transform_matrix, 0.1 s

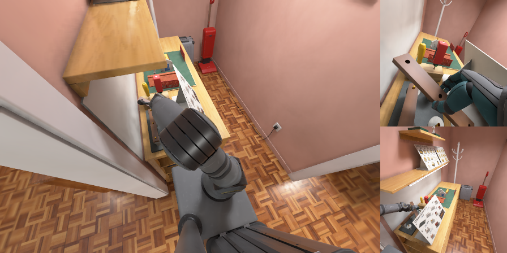R 495 188 175, 19 33 -93, 86 -52 -1, 27, tips 13 20 105, 17 59 105, 4 60 105. Base. Head -15 58. Camera 6 142 715, 51 -14 -85, -26 -97 0
matrix: 0.481 0.857 0.186 0.495 0.791 -0.515 0.330 0.188 0.378 -0.011 -0.926 0.175; gripper: 0.027; thumb: 0.013 0.020 0.105; index: 0.017 0.059 0.105; middle: 0.004 0.060 0.105
base: 0.000 0.000 0.000
head: -0.261 1.011

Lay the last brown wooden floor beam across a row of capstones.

matrix: 0.649 0.730 0.215 0.491 0.676 -0.682 0.279 0.186 0.351 -0.036 -0.936 0.174; gripper: 0.012; thumb: 0.013 0.035 0.101; index: 0.018 0.050 0.103; middle: 0.003 0.054 0.104
